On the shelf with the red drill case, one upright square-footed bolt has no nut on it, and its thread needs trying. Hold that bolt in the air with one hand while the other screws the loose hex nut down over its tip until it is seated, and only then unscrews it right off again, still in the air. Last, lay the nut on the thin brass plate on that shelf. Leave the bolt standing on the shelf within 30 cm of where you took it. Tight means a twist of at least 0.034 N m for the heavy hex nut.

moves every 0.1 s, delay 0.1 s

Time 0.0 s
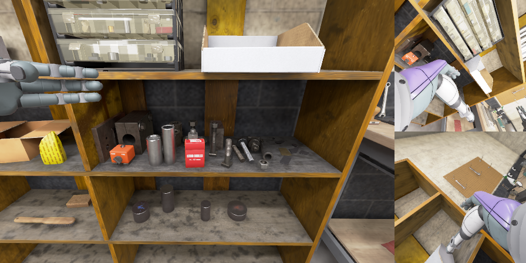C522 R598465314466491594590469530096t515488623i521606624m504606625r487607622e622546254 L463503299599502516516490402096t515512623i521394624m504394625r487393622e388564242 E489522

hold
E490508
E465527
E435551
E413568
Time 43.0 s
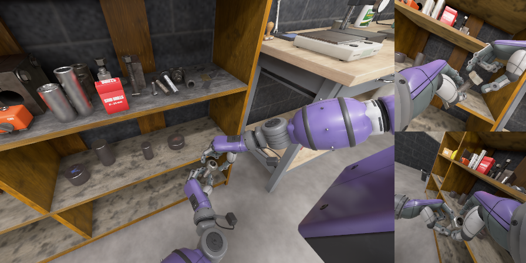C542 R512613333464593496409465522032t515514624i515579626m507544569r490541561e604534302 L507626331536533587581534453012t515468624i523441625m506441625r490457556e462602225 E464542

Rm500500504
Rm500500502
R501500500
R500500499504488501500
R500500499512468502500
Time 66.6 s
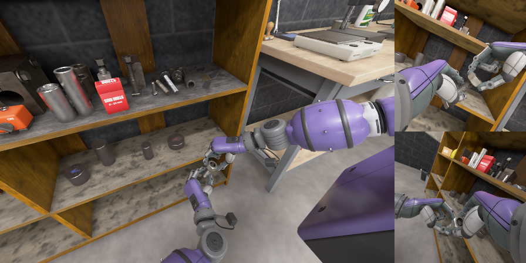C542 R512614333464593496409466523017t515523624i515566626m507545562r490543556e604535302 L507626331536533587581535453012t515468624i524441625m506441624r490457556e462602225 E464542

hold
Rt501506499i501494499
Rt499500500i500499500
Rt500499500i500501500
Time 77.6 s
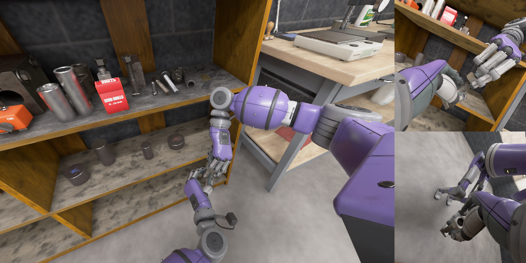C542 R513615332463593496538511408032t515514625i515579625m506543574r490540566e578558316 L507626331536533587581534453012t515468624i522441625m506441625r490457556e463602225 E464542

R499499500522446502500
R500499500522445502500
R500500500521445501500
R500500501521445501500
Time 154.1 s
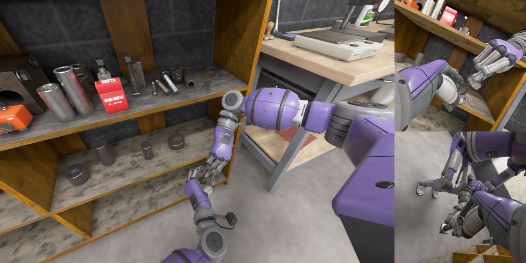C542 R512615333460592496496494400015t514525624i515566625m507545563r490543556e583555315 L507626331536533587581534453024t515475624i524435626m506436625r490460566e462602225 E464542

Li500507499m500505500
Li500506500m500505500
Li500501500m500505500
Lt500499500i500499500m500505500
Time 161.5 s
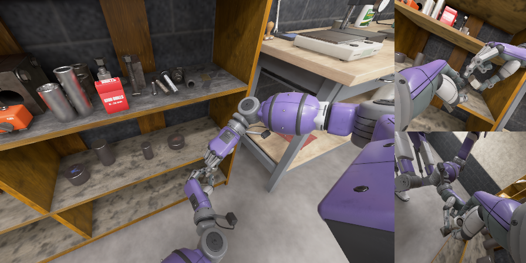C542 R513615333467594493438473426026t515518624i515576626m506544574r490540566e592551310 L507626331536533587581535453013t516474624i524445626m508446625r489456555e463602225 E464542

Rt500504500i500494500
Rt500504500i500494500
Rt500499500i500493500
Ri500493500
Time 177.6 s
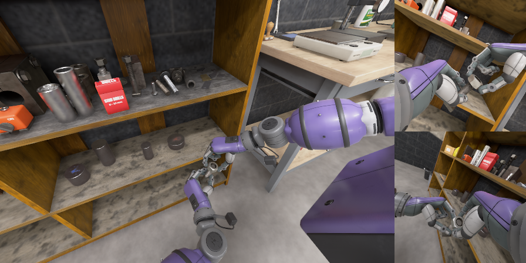C542 R512615333467594494407469521021t515520625i516568625m507543574r490540566e604536302 L507626332536533587581534453013t515474624i525446625m506446625r489456555e463602225 E464542

Ri500495500
Rt500502500i500499500
Rt500507499i500495498m500500499
Rt501512498i501491497m500500497r500500497
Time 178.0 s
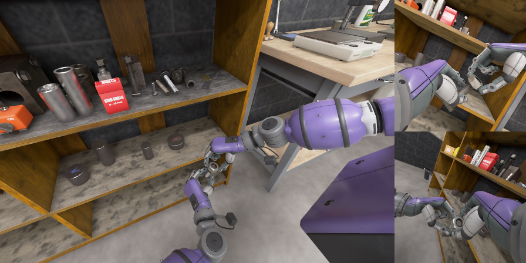C542 R512615333467594494407469521020t515519625i515564626m507543574r490540566e604536302 L507626332536533587581535453013t515474624i525446625m506446625r489456555e463602225 E464542

Rt501513498i502489497
Rm500500497r500500497
Rt501512498i502488497m500500497r500500497
Rm500500497
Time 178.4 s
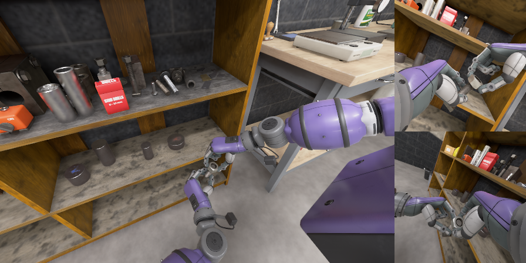C542 R512615333467594494407469521017t515521624i516564625m507544571r490540563e604536302 L507626332536533587581535453013t515474624i525446625m506446625r489456555e463602225 E464542

R500500500503492501500m500500497r500500497
R500500500510472502500
R500500499516454503500m500500497r500501497
R500500499519446503500e479531515
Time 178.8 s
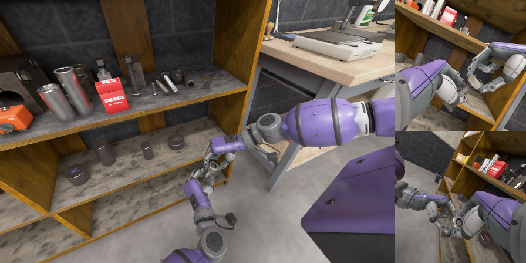C542 R512615333467594494406467495017t515521624i516564625m507544568r490540559e603539303 L507626332536533587581535453013t515474624i525446625m506446625r489456555e463602225 E464542

R501500500520443503500m500500497r500501498
R501500500519444503500
R501500500519443503500m500501498r500501499
R500500500520443503500
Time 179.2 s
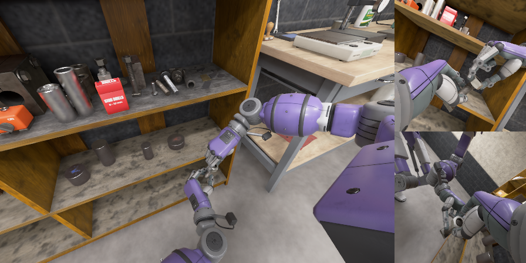C542 R513615332467594494434472430017t515521624i516564626m507544565r490542557e593551309 L507626332536533587581535453013t515474624i525446625m506446625r489456555e463602225 E464542

R500500500519444503500e466509519
R500500500520444503500
R500500501520443503500
R500500501520443503500
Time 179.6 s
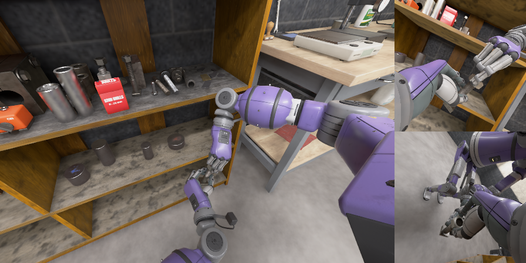C542 R513615332467594494516500401018t515521624i516564626m507545564r490542556e580556316 L507626332536533587581534453013t516474624i525445625m506446625r489456555e463602225 E464542

R500500501519445503500
R500500501520443503500
R499499501520444503500
R499499501520444504500 Lt503471490i495517493m499510495
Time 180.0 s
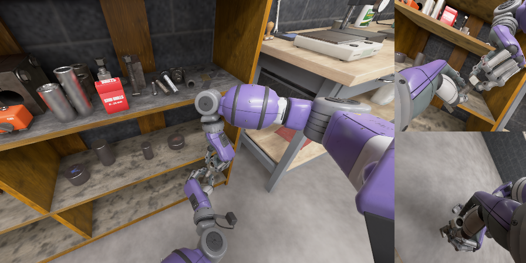C542 R514615332467594494580524446018t515521624i516564626m507545564r490542556e573556319 L507626332536533587581534453013t516474624i525445625m506447625r489456555e463602225 E464542

R499500501519445504500
R499500501520443504500
R499499500520444503500e520487494
R499499500519445503500
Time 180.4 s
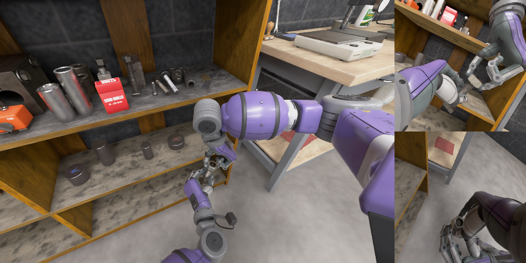C542 R513615333468594494591533526018t515521624i516564626m507545564r490542556e577553318 L507626332536533587581534453013t515474624i522445626m505446625r489456555e463602225 E464542

R499499499516453503500
R499499499509472502500
hold
hold
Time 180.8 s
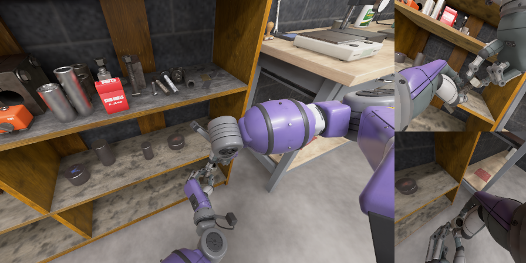C542 R513614333468595494562525574018t515521624i516564626m507545564r490542556e586549315 L507626331536533587581534453013t515474624i522445626m505447625r489456555e462602225 E464542

R500500499 Lt503471490m501509495
Rt500507499i500493498
Rt500501500i500499500
Rt500499500i500501500
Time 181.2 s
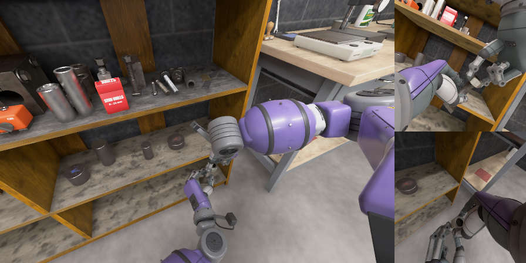C542 R513614333468595494562526574018t515521624i515565626m507545564r490542556e586549315 L507626331536533587581534453013t515474624i522445626m506446625r489456555e462602224 E464542

Rt500498500
Rt500497500i500501500
Rt500497500i500501500
Rt500493500i500510499m500499503r500499503
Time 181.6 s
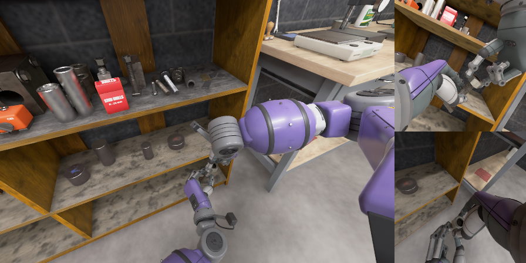C542 R513614333468594494563526574022t515519625i515568626m507545564r490542556e586549315 L507626331536533587581534453013t514474624i522445626m507446625r489456555e463602225 E464542

Rt500492500i500515499m500500506r500499505
Rt500495500i500512499r500499505
Rt501500500i500504500m499500506r500499505
Rt500502500m499499505r500499505
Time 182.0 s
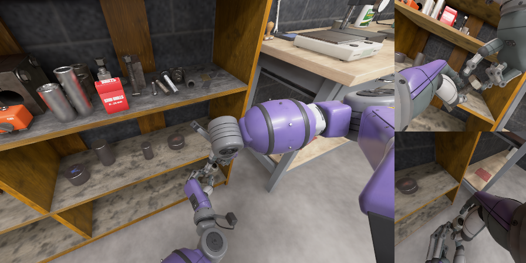C542 R513614333468594494563526574036t515512625i515581625m507544569r490541561e586549315 L507626332536533587581535453013t514474624i522446626m507446625r489456555e463602225 E464542

hold
R500500500497508500500t500501500i500499500m500500502
R500500500490528499500
R500500500484546497500
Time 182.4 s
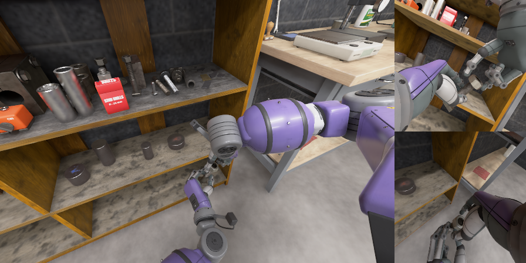C542 R513614333467594494568528567032t515514625i515580625m506544574r490540566e586549315 L507626332536533587581535453013t514474624i522446626m507446625r489456555e463602225 E464542

R500500499481554496500
R500500499481555496500
R500500499481555496500e483506506
R500500499481556496500
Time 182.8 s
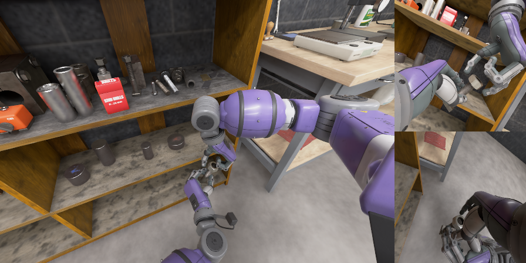C542 R513614333467594494594533493032t515514625i515580625m506544574r490540566e576554319 L507626332536533587581535453013t514474624i522446626m507446625r489456555e463602225 E464542

R500499500481555496500
R500500499481555496500 Lt505472491m499511495
R500500499481554497500
R500500500481555497500
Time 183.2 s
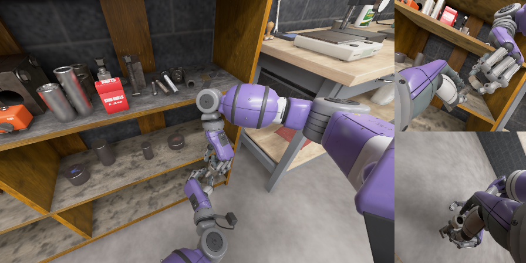C542 R513614332468594494560515421032t515514625i515580625m506544574r490540566e573556319 L507626332536533587581534453013t514474624i522446626m507446625r489456555e463602225 E464542

R500500500481555497500
R500500500481554497500
R500499500481554497500 Lt506470490i498515493m498511494
R500499499481556497500
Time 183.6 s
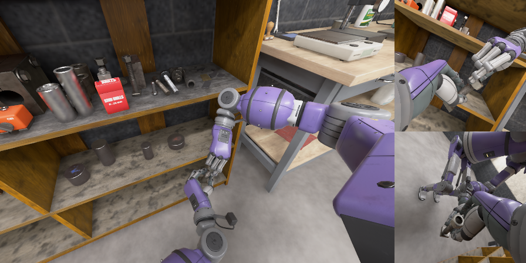C542 R513614333467594493486488402032t515514625i515580625m506544574r490540566e580557316 L507626331536533587581534453013t513475624i522446626m507446626r489456555e463602225 E464542

R500500499481556496500
R500500499481555497500
R500500500481555497500
R500500500482555497500
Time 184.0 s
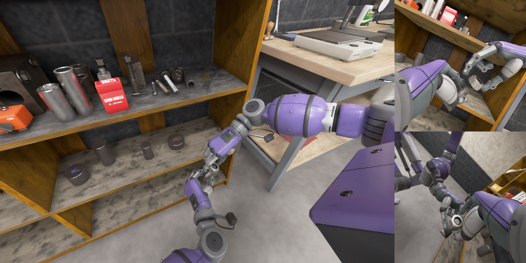C542 R513614333467594493421469448032t515514625i515580625m506544574r490540566e595550308 L507626332536533587581535453013t513475624i524447625m506446625r489456555e463602225 E464542

R500500499482555497500
R500500498484547497500
R501500498491526498500 Lt507471491i496514494m500510495
hold
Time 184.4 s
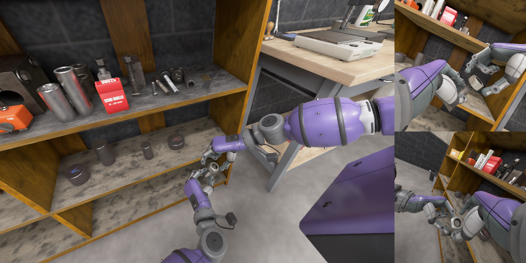C542 R513614333467594493407469519032t515514625i515579625m506544574r490540566e603537302 L507626332536533587581535453013t513475624i524447625m506446625r489456555e463602225 E464542

R499500499
Lt507470490i496514493m498511494
hold
Rt500504500i500496500
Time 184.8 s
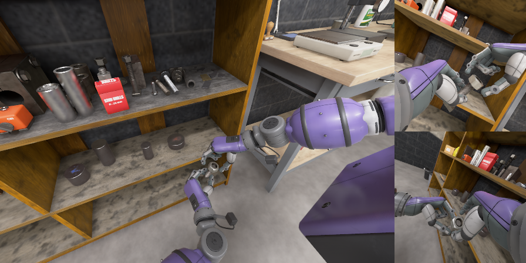C542 R513614333467594494407469521032t515514625i515579625m506544574r490540566e604536302 L507626332536533587581535453013t514475625i523446625m506446625r489456555e463602225 E464542

Rt500505500i500495500 Li498516493m500509496
R499500500i500495500
Rt500504500i500495500
Rt500504500i500495500 Lt505470490i496514494m500510495
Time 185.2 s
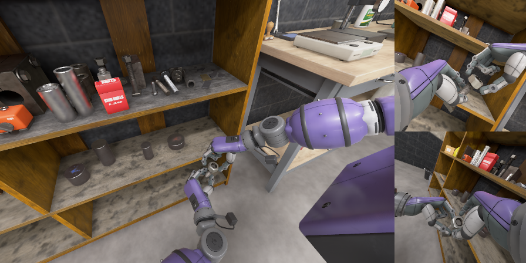C542 R513614333467594494407469521025t515519625i515575625m506544574r490540566e604536302 L507626332536533587581535453013t515475625i525447625m506446626r489456555e463602225 E464542

R500500500500501500500t500504500i500495500
R500500499503492501500t500499500i500495500
R500500499510472502500i500495500
R499500500516454503500i500495500e486526511
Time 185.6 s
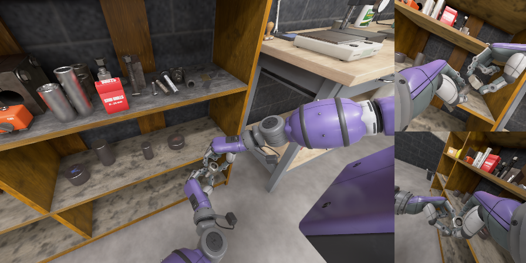C542 R513614333467594494406468513022t515520625i515569625m506544574r490540566e604536302 L507626332536533587581534453013t515475625i525446625m507446626r489456555e463602225 E464542

R500500500519445503500i500495500
R501499499520443503500i500495500
R502501499519444503500i500495500
R501501500519444503500t500505499i500497499
